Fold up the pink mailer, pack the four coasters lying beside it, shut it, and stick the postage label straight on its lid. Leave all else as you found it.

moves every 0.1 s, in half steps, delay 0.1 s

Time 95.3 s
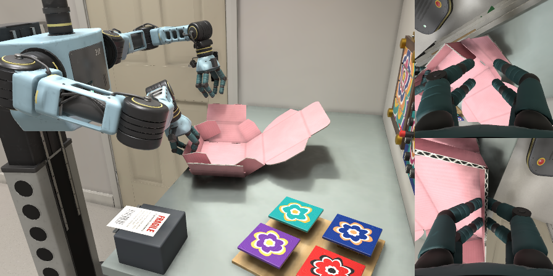C524 R479613490532593517405531511000t518492629i519506629m481507629r481493629e463555404 L501580545516598489571496570027t519522631i519478631m481478631r481522631e433536600

L582508468501430518500
L587514466505442520500
L589524464510460525500
L585540460518486533500
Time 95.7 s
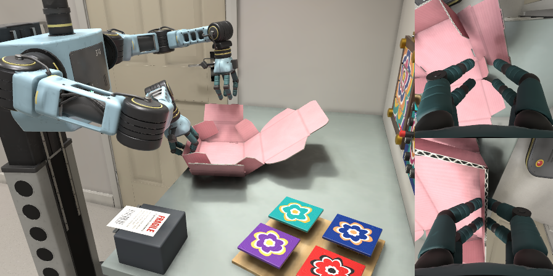C524 R479613490532593517405531509000t518492629i519506629m481507629r481493629e463555404 L515582540507600495540502592027t519522631i519478631m481478631r481522631e450539592

L581552458523512542500
L577562453525532546500
L569564455525540546500
L544546467520532533500
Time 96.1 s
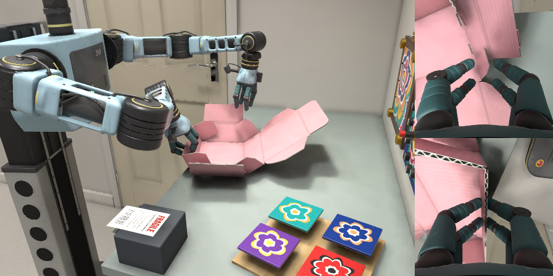C524 R479613490532593517405531509000t518492629i519506629m481507629r481493629e463555404 L529591534482598507544502590027t519522631i519478631m481478631r481522631e470542572

L519524481
hold
hold
hold
